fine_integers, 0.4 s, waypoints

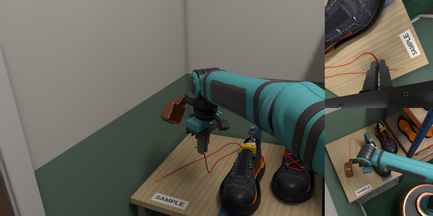R 450 480 160, 7 11 -99, -98 19 -4, 5. Camera -238 77 615, 73 58 -36, 61 -79 -7
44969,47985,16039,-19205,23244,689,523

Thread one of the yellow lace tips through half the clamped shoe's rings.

46576,42645,17118,-9283,28246,843,0
